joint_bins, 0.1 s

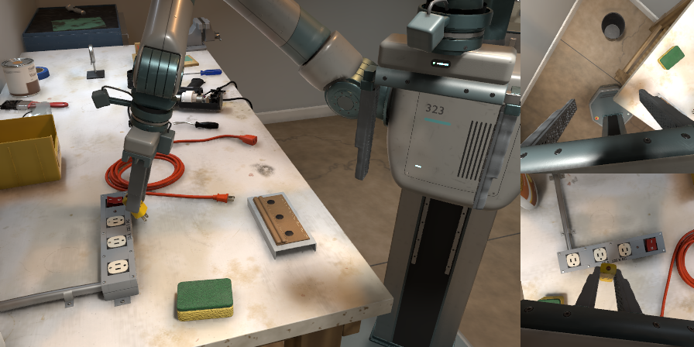R joints -17 133 3 116 -75 60 -82, 502 -518 1026, 12 -24 -96, -90 -43 0, 28. L joints 127 11 -93 85 -54 97 -104, 522 -24 1223, 0 0 -100, 0 -100 0, 128. Torso joints 648. Camera 1028 24 1510, -76 -40 -51, -47 88 1

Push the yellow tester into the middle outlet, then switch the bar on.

128 125 129 134 108 129 136 0 128 128 128 128 128 128 128 255 129
